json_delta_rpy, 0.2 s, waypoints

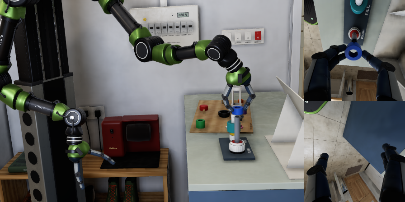R 295 -146 834, 47 28 -83, 42 76 50, 126, tips 0 -75 146, 12 74 147, -12 74 147. L 750 161 1075, 0 0 -100, 84 54 0, 34, tips 0 25 145, 12 -27 147, -12 -26 146. Base. Camera 1333 -1200 1500, -56 79 -26, 82 57 -5

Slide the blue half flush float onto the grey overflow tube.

{"right": {"position": {"x": 0.1, "y": 0.0, "z": 0.0}, "thumb": {"thumb_x": 0.0, "thumb_y": 0.1, "thumb_z": 0.0}, "index": {"index_x": 0.0, "index_y": -0.1, "index_z": 0.0}, "middle": {"middle_x": 0.0, "middle_y": -0.1, "middle_z": 0.0}}, "left": {"position": {"x": -6.0, "y": 10.0, "z": -6.9}, "grip": 0.15, "thumb": {"thumb_x": 0.0, "thumb_y": -10.9, "thumb_z": -3.1}, "index": {"index_x": 0.0, "index_y": 9.2, "index_z": -2.1}, "middle": {"middle_x": 0.0, "middle_y": 8.8, "middle_z": -2.7}}, "base": {"forward": 0.1, "left": 0.0, "turn_left": 0.0}}
